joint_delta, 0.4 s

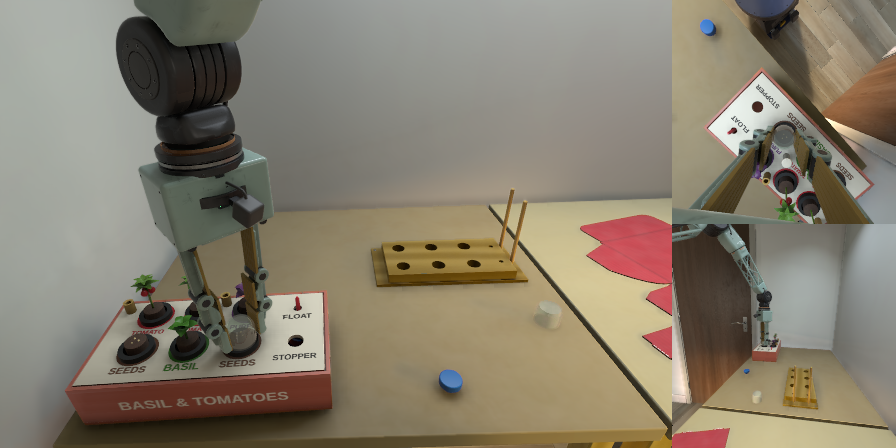R joints 35 54 88 0 38 15, 753 -502 115, 0 0 -100, 77 64 0, 41. Torso joints 221. Base. Camera 606 -108 487, 1 -88 -48, -100 1 -4

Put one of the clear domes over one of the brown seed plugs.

R500502497500503499515 B500500500
